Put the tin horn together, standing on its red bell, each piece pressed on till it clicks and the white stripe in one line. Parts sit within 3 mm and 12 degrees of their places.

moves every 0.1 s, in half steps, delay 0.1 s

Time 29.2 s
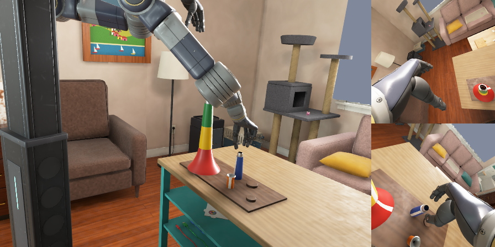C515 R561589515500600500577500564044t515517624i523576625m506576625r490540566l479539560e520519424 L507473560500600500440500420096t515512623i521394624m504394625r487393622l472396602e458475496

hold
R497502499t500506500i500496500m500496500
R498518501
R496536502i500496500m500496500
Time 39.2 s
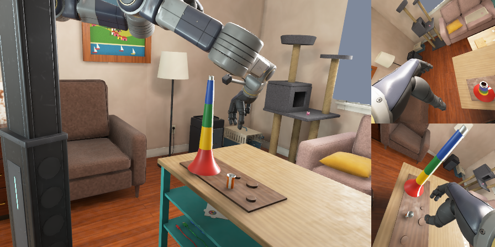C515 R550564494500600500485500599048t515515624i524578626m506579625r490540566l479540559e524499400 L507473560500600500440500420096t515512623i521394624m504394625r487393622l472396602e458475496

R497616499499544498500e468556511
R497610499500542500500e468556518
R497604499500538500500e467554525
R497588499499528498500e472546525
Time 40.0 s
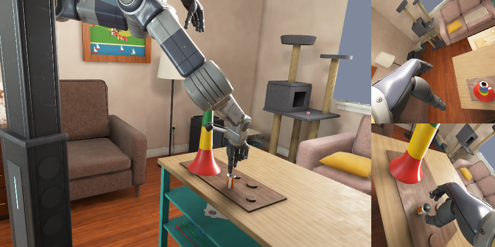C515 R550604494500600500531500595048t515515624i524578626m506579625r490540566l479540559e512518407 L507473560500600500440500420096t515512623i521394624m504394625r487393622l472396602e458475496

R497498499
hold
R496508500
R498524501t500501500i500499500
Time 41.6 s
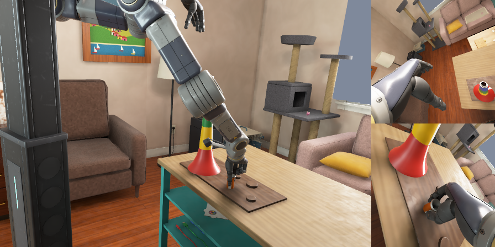C515 R550618494500600500531500595023t515526625i524562626m506566625r490540566l479540559e509524414 L507473560500600500440500420096t515512623i521394624m504394625r487393622l472396602e458475496

Rm500496500
R497486499m500496500
R498466501t500503500i500501500m501500500e519480483
R497440499500494500500t501514497i499496499m500497498r500500499l500500499e527468471
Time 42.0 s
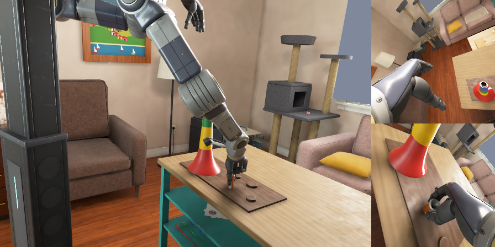C515 R550616494500600500531500595023t515524625i524562625m506562625r490540566l479540559e510523413 L507473560500600500440500420096t515512623i521394624m504394625r487393622l472396602e458475496

R496414500500484500500t501519495i499493498m500495497r500500497l500500497e528458464
R497392499500474500500t501515496i499493498e531450465
R497380499500464500500t501515496i498492498m499492497r500500497e535442470
R496374502500460500500t502517495i498491497m499490496r500500497l501501498e538440477
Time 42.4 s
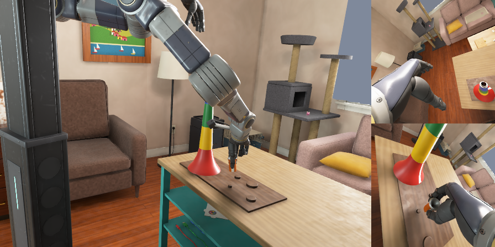C515 R550597494500600500517500599019t515528624i524562625m506563625r490540563l479540557e515515406 L507473560500600500440500420096t515512623i521394624m504394625r487393622l472396602e458475496

R493370505500458500500t502520493i498489496m499489495l501501498e539440485
R492370508498458501500t502523492i498488496m500488495r500500497l501501498e540442496
R490372513499458503500t503526491i498487496r500500497l500500498e540442507
R487374521501458502500m500487494l500500498e540442518
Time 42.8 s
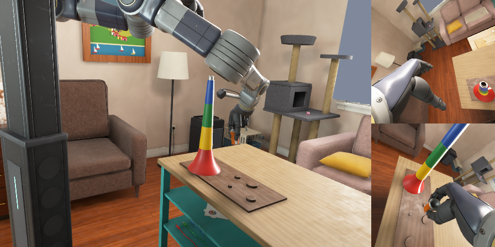C515 R549569495501600500486501599018t515528624i524562625m506562625r490540560l479541554e523501401 L507473560500600500440500420096t515512623i521394624m504394625r487393622l472396602e458475496

R483376527500458500500r500501497l500500498e542442528
R477380534500458500500l500501498e542446539
R472382542501460502500e542450552
R467390555501460502500e541450567
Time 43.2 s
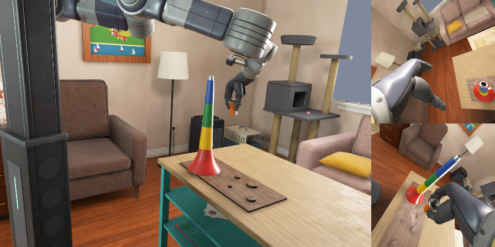C515 R546543501501600500456500590018t515528624i524561625m506562625r490541557l479541552e532488406 L507473560500600500440500420096t515512623i521394624m504394625r487393622l472396602e458476496

R460400565500460500500r499501499e540450585
R454410576500460500500e536452600
R449418585500460500500e528458612
R447426585500460500500e518462619
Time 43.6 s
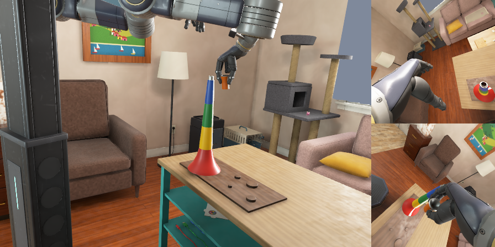C515 R537522516500600500430500572018t515528624i524561625m506562625r490542556l478542551e541477423 L507473560500600500440500420096t515512623i521394624m504394625r487393622l472396602e458475496

R448432583500462500500t502521493i498490496m500489495r500501499l500500499e506462617
R457450568500472500500t501519494i498491497m500491496e497472597
R466476549500484500500e494484568
R479492528t502522493i498489496m499489495
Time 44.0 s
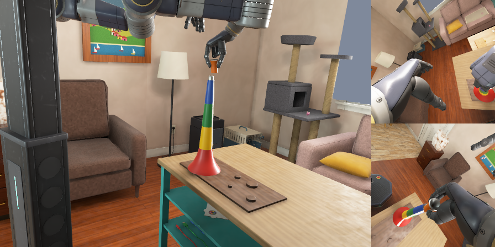C515 R528509533500600500415500553019t515528624i523561625m506562625r490543556l478542551e543469446 L507473561500600500440500420096t515512623i521394624m504394625r487393622l472396602e458475496

Rt502517495i499491497m500491496
Rm500491496
hold
hold
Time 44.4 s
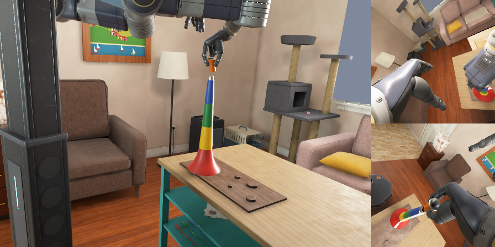C515 R527509536500600500414500552019t515528624i524561625m506562625r490543556l478542551e542468450 L507473560500600500440500420096t515512623i521394624m504394625r487393622l472396602e458476495

R496502502497502503500
R499506503491504510500
R501508502488504514500
R501510502488506514500
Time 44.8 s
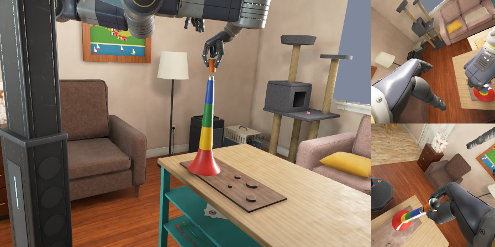C515 R527510536495600496415498553019t515528624i524561625m506562625r490543556l478542551e542469452 L507473560500600500440500420096t515512623i521394624m504394625r487393622l472396602e458476496

R500514500491504510500
R497514499495502504500
R497514497
R495514498500500500500
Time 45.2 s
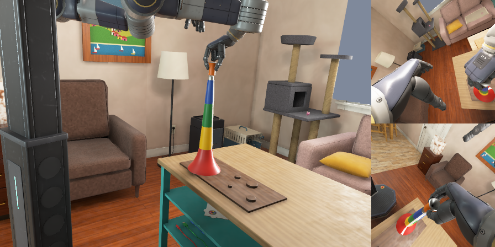C515 R527513536489599491417496556019t515528624i524561625m506562625r490543556l478542551e541471455 L507473560500600500440500420096t515512623i521394624m504394625r487393622l472396602e458476496

R496516500
R496518500
R497522499
R499530498t502520494i498490497m499490496e498508501
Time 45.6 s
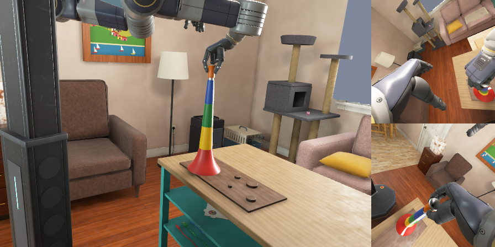C515 R527516536488599491417495555019t515528624i524561625m506562625r490543556l478542551e541473455 L507473560500600500440500420096t515512623i521394624m504394625r487393622l472396602e458475495

R499534498t502523492i498489496m499489495
R499540498t503527490m499488495
R500538500
Ri497489496
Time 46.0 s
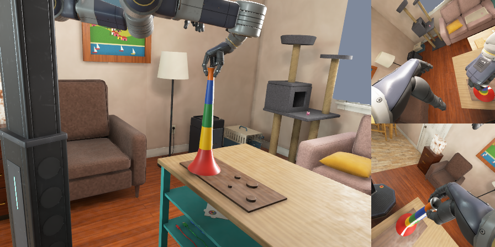C515 R527519536488599492417494555018t516529624i524561625m505563624r490543556l478542551e541475455 L507473560500600500440500420096t515512623i521394624m504394625r487393622l472396602e458475496

R499516498
R499498498
R500488500
R498482501
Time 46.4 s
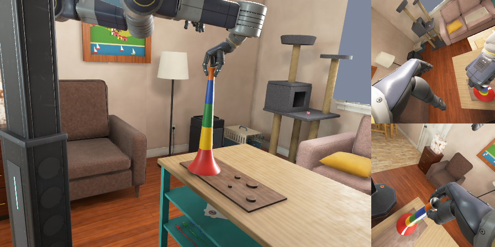C515 R527519536488599491417495555018t515529624i524562625m505563624r490543556l478542551e541475455 L507473560500600500440500420096t515512623i521394624m504394625r487393622l472396602e458475496

R495482498
R491486495
hold
hold
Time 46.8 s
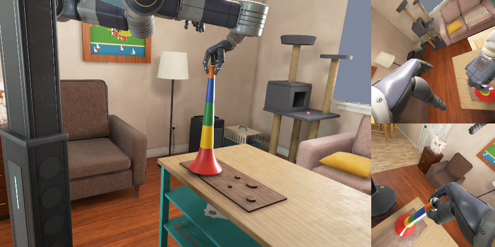C515 R527517536488599491417495555018t515529624i523562625m505563625r490543556l478542551e541474454 L507473560500600500440500420096t515512623i521394624m504394625r487393622l472396602e458475495

R498496501
hold
hold
hold
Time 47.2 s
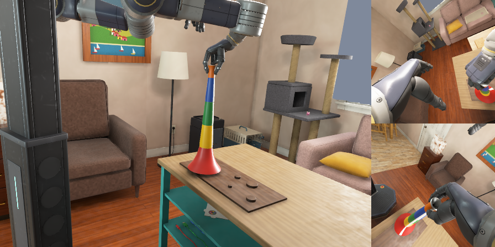C515 R527517536488599491417495555018t515529624i523562625m505563625r490543556l478542551e541474455 L507473561499600500440500420096t515512623i521394624m504394625r487393622l472396602e458475495

hold
hold
R495504498502500499500
R495514498504500498500t502520494i499490497m500490496
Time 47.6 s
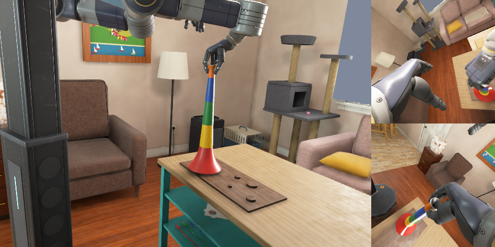C515 R527517536488599491417495555018t515529624i523562625m505563625r490543556l478542551e541474454 L507473560500600500440500420096t515512623i521394624m504394625r487393622l472396602e458475495

R497514497504500498500t501507498i500497499m500497499
R497508497t500499500i500501500m500501500
R497506499t500498500i499502500m500502500
Rt499497500i499503500m500503500
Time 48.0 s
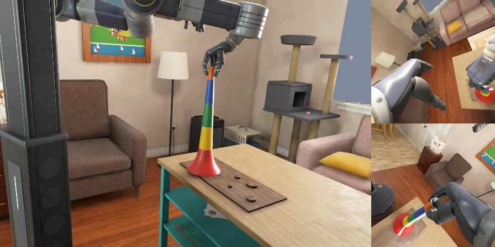C515 R527519535489599493417494555021t516527624i524563625m505564625r490543556l478542551e541475453 L507473560500600500440500420096t515512623i521394624m504394625r487393622l472396602e458475495

Rt500496500i499504500m500504500
Rt499488500i500514500m500512500r500499504l500499504
Rt499487500i500513500m501512500l500499503
Rt500492500r500498507l501498506
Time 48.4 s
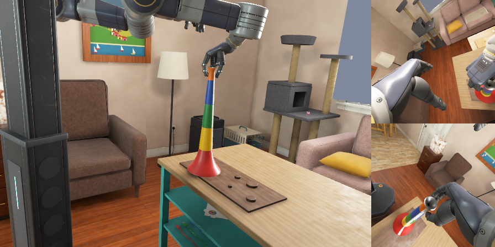C515 R527520536489599493417495555037t515520624i523572625m505572625r490542557l478541552e541476453 L507473561499600500440500420096t515512623i521394624m504394625r487393622l472396602e458475496

Rt500498500i500503500r500499504l500499503
hold
Rr500500502l500500502
R496488500t500493500i500508500m500508500r500500502e501486502
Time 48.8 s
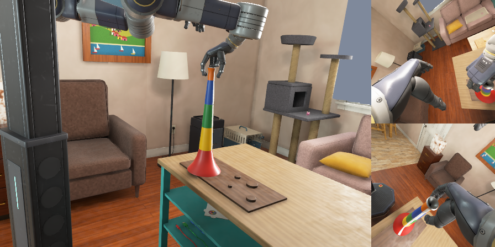C515 R527519536489599493417495555048t515515624i523578625m506578625r490541562l478540556e541476453 L507473560500600500440500420096t515512623i521394624m504394625r487393622l472396602e458475495

R496466500t500484500i500516500m500516500r500500502
R496440495t500480500i500520500m500520500r500500502l501500502
R495420489m500514500
R497428467t500493500i500506500e506464474
